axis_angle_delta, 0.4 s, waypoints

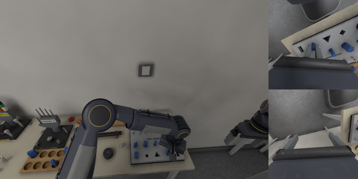R 268 -527 153, 0 0 -100, 19 98 0, 110. L 301 -212 52, 0 0 -100, 52 86 0, 13. Base. Camera 58 -11 658, 79 -7 -60, -9 -100 0

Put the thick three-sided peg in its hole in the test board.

right position: 0.0 0.0 0.0
left position: 0.0 0.1 0.6; rotation: 0.98 0.13 -0.12 0.1; gripper: 2.8
base: 0.0 0.0 0.0
